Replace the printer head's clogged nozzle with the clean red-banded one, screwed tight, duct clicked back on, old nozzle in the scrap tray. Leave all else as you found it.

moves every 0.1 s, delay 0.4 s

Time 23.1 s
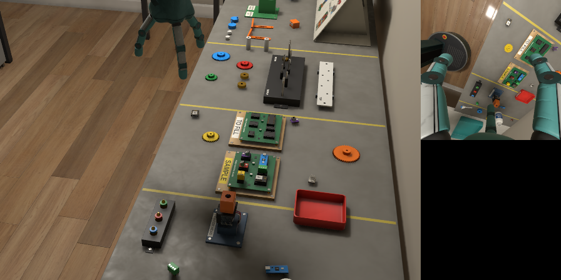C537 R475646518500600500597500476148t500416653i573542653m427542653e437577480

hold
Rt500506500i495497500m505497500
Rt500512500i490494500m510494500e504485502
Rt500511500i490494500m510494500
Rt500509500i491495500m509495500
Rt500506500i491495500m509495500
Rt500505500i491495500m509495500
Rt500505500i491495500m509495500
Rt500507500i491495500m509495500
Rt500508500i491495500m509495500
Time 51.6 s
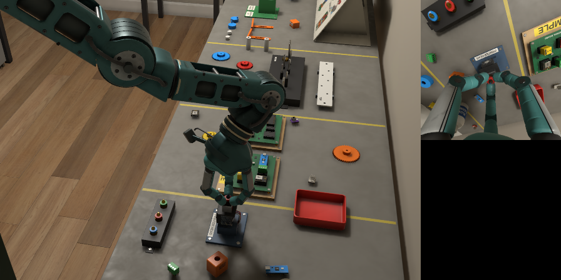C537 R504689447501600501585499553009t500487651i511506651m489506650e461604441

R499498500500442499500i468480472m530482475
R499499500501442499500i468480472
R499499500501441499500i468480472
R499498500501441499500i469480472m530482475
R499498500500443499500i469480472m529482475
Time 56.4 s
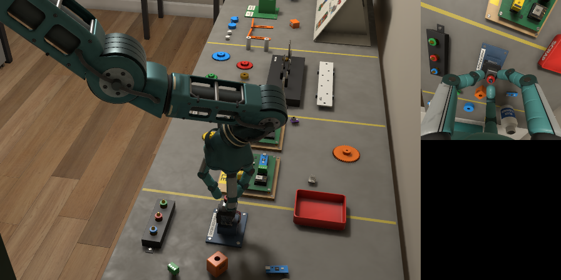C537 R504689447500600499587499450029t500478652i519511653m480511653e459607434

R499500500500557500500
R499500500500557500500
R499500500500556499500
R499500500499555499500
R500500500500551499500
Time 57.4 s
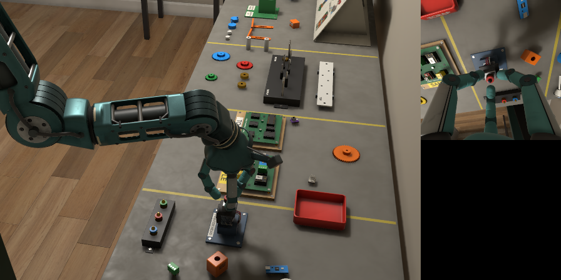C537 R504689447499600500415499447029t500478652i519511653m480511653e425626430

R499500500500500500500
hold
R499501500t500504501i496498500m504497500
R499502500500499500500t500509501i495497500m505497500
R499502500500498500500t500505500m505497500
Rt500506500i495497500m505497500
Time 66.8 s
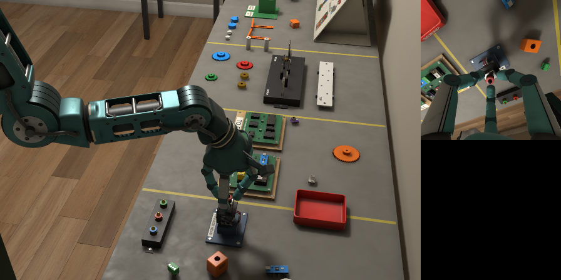C537 R504689447499600499406499466027t500478652i519511652m481511652e423626431

Ri497498500m504498500
R499500500500499500500t500503498i496498498m504498498
R499500500500491500500t500511493i486492491m514492491
R499500500500480500500t500518489i478487484m522487484
R500500500500469500500i480488486m520488486
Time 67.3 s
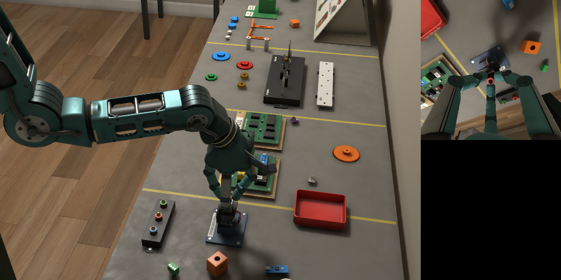C537 R504689447499600499407499465016t500484653i514508652m485508652e424626431

R500499500501459500500t500525485i472484478m528484478
R499499500501450500500t500524485m527484479
R499499500500444500500t500527482i469482473m530482474
R500499500500442500500t500529480i467480470m533481471
R500499500500442500500t500530479i466480468m533480469
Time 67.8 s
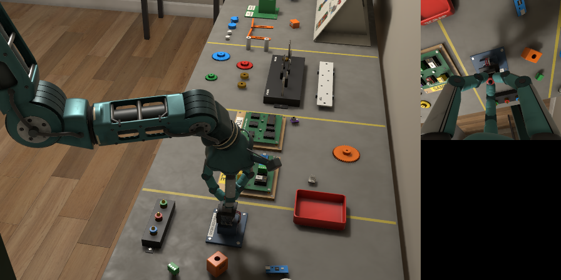C537 R504689447499600499420498441010t500486651i511506650m489506650e425626430

R499499500500442500500i466480468
R499499500500442501500i466480468m534480469
R499499500500441501500i466480468
R499498500500442501500t500530479i466479468
R499498500500442501500
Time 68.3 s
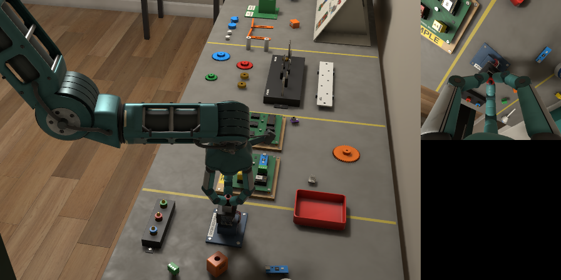C537 R504689447500600499507499400009t500487651i511506650m489506650e440620428

R499498500500442500500i466479467
R499498500500442500500
R499498500500442500500
R499498500500442500500
R499498500500442500500
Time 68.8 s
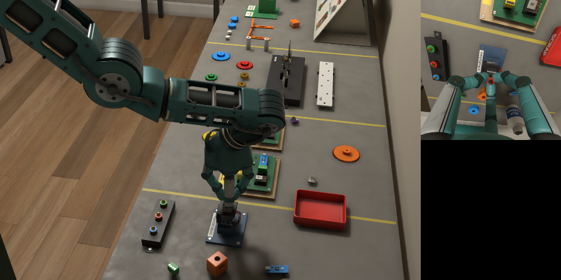C537 R504689447501600500592499460009t500487651i511506650m489506650e459607434

R499499500500442500500
R499498500500442499500
R499498500500441499500
R499499500500442499500
R499499500500442499500i466479468m534480469
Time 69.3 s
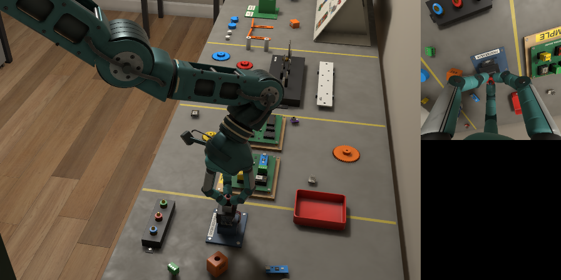C537 R504689447500600501579499562009t500487651i511506650m489506650e459605442

R499498500501441499500
R499498500501441499500i466479468m534480469
R499498500501442499500i466479468m533480469
R499498500501443498500i466479468m533480469
R499498500501445498500i467479468m533480469
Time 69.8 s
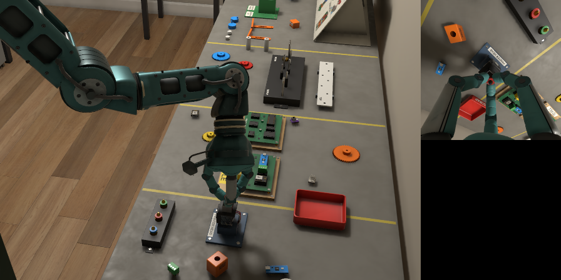C537 R504689447498600501483499599009t500487651i510506650m489506650e441618442

R500498500501452499500i467479468m533479469
R500498500502462499500i467479468m533479469
R500498500502478499500i466479468m533479469
R500498500501492499500i466479468m533479469
Ri466479468m533479469
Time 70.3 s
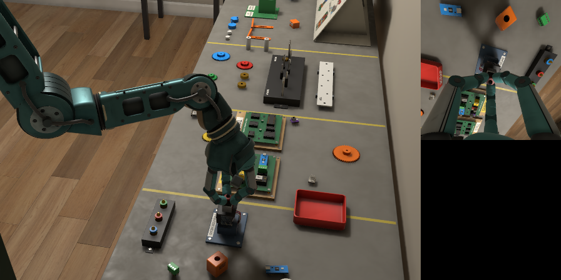C537 R504689447498600499406498533009t500487651i510506650m489506650e426625435

R500498500501500499500i467479468m533479469
Rt500526483i471481474m529481475
Rt500519490i479485484m521486485
R500498500501501500500t500507496i491494495m509494495
Rt500499500i499500500m501500500
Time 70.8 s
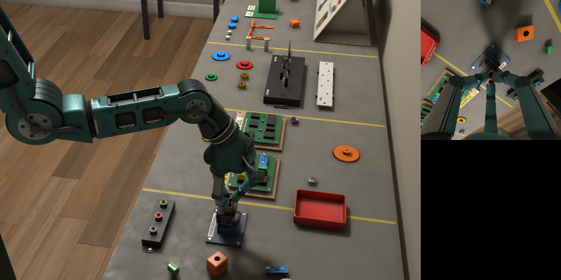C537 R504689447498600499400498497009t500487651i510506650m489506650e423626432

R500499500500503500500i501500500m499500500
R500499500500505500500t500499499i501501499m499501499
R500500500500511500500t500499499i501501499m499501499
R500500500500520500500t500496500i504502500m496502500
R500500500500531500500t500494501i506504501m494503501
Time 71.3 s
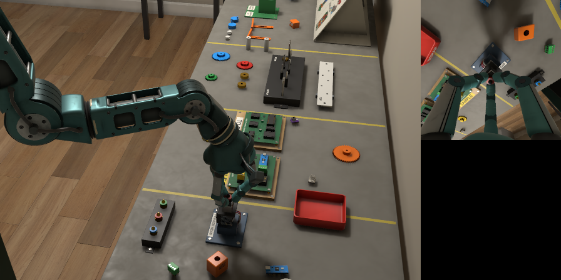C537 R504689447499600500400499498011t500485651i511507651m488507651e423626432

R499500500500539500500
R500500501499545500500i504502501
R500500501499550500500m498501501
R501500501499551500500t500499501
R501500500500551500500
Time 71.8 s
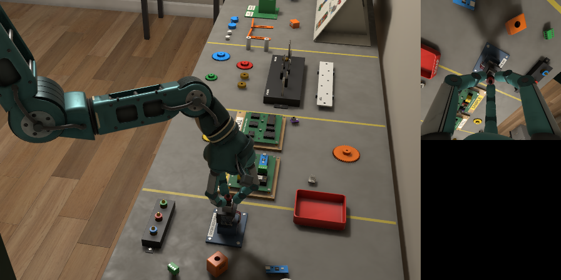C537 R504689447499600501404499528021t500481651i516509651m484509651e425626434

R501499500500551500500
R500499500500551500500
R500500500500552500500
R500500500500550501500
R501499500500543501500
